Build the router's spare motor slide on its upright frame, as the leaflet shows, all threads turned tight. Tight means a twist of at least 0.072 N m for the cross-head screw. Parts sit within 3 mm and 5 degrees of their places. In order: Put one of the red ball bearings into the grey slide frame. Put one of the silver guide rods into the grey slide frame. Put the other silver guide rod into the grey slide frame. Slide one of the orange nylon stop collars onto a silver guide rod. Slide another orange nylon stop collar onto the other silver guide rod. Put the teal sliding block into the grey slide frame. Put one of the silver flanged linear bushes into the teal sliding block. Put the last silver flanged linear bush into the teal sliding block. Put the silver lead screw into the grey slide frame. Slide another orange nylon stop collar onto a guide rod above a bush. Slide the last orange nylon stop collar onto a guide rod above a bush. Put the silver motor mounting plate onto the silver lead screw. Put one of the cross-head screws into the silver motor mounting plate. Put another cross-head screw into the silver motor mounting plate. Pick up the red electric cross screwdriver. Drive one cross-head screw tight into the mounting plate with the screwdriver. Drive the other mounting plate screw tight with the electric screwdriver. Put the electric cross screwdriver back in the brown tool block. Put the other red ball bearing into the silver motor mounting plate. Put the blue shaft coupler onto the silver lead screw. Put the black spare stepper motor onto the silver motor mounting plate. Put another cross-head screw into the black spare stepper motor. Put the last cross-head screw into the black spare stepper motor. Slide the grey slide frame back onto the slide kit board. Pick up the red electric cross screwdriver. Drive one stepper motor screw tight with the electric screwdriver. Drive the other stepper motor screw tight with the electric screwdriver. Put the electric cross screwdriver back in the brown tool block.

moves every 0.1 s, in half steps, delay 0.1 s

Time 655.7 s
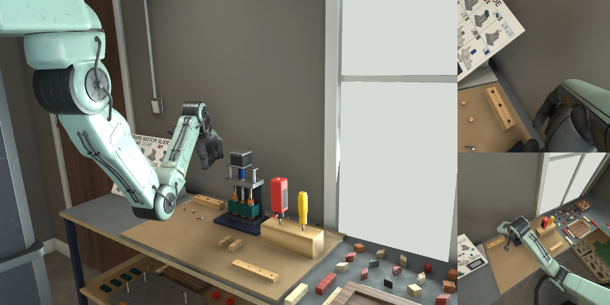C515 R476608595508600498523500597008t522537629i524576631m508552589r487548580e443598501

R467594513499476496500
R468592511502476496500
R473594511503478498500
R478594507502482499500
R486592505502488499500
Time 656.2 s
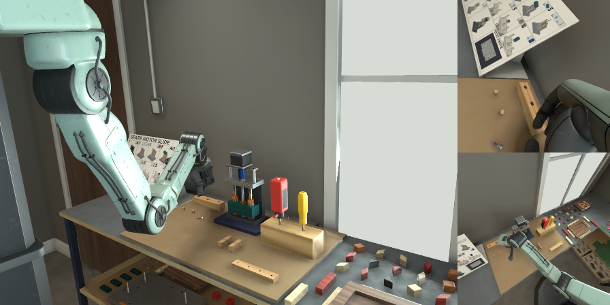C515 R467636598512599500499501600008t522537629i524576631m508552589r487548580e437604491

R494586502502494499500
R497562500
R500538500
R502518499
R502506499
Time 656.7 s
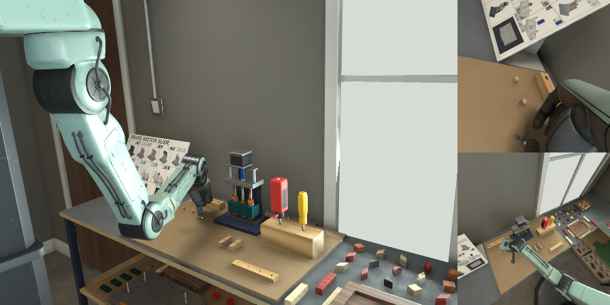C515 R466651599512599500497500600008t522537629i524576631m508552589r487548580e436606488

hold
hold
R499514498
R498526497
R499528498
R500522500
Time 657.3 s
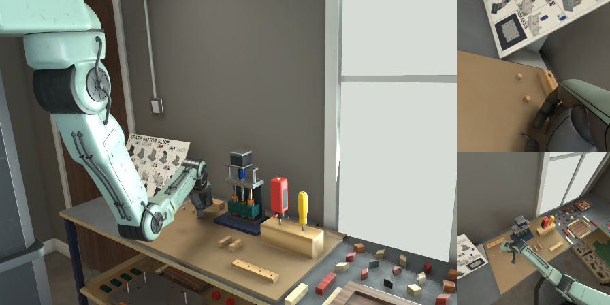C515 R466655598512599500497500600008t522537629i524576631m508552589r487548580e436606487

hold
R500502500
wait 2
Rt500502500i500498500
Rt500505500i500495500
Ri500495500
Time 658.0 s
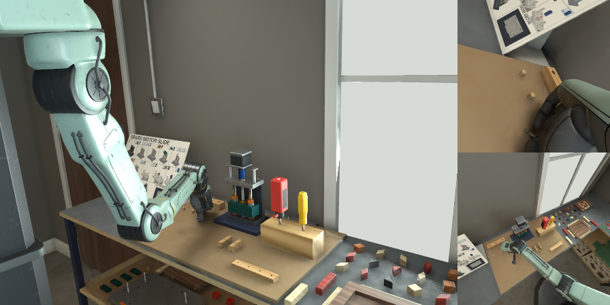C515 R466657599512599501497500600007t522538629i524575631m508552589r487548580e436606487

Ri500495500
Rt500502500i501495500
Rt500502500i501495500
Rt500503500i501495500
Rt500504500i500495500
